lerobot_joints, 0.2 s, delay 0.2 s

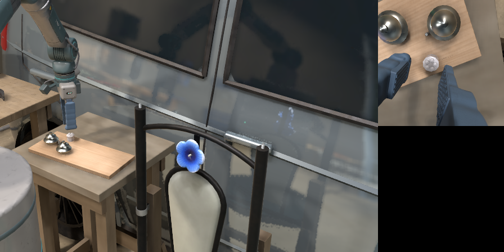R joints -1 64 76 0 40 60, 682 15 817, -1 0 -100, 85 52 -1, 39. Torso joints 261. Base. Camera -802 -616 1623, 88 14 -46, 17 -99 3
{"j1.pos": -1.3, "j2.pos": 64.0, "j3.pos": 76.2, "j4.pos": 0.1, "j5.pos": 40.4, "j6.pos": 59.7, "grip.pos": 44, "t1.pos": 261.4, "forward.pos": 0.0, "left.pos": 0.0, "turn_left.pos": 0.0}

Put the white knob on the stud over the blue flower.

{"j1.pos": -1.3, "j2.pos": 68.5, "j3.pos": 73.9, "j4.pos": 0.1, "j5.pos": 38.2, "j6.pos": 60.6, "grip.pos": 44, "t1.pos": 261.3, "forward.pos": 0.0, "left.pos": -0.2, "turn_left.pos": 0.0}
